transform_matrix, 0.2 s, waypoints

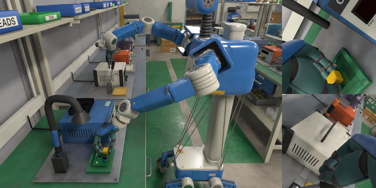R 662 -203 240, 14 0 -99, 0 -100 0, 0, tips 15 41 124, 22 51 126, 4 49 125. L 582 489 46, 4 25 -97, -100 0 -4, 19, tips 15 -29 124, 22 -63 125, 4 -64 125. Base. Camera 396 1168 655, 3 -90 -44, -100 -2 -2
right matrix: 0.990 -0.004 0.141 0.662 -0.004 -1.000 0.001 -0.203 0.141 -0.001 -0.990 0.240; gripper: 0.000; thumb: 0.015 0.041 0.124; index: 0.022 0.051 0.126; middle: 0.004 0.049 0.125
left matrix: 0.014 -0.999 0.038 0.582 -0.967 -0.003 0.254 0.489 -0.254 -0.040 -0.966 0.046; gripper: 0.019; thumb: 0.015 -0.029 0.124; index: 0.022 -0.063 0.125; middle: 0.004 -0.064 0.125
base: 0.000 0.000 0.000

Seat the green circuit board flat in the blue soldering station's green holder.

right matrix: 0.990 -0.004 0.141 0.662 -0.004 -1.000 0.000 -0.203 0.141 -0.001 -0.990 0.240; thumb: 0.015 0.044 0.123; index: 0.021 0.048 0.125
left matrix: 0.014 -0.999 0.040 0.587 -0.967 -0.003 0.256 0.488 -0.255 -0.042 -0.966 0.034; gripper: 0.005; thumb: 0.016 -0.042 0.121; index: 0.021 -0.056 0.123; middle: 0.004 -0.060 0.124
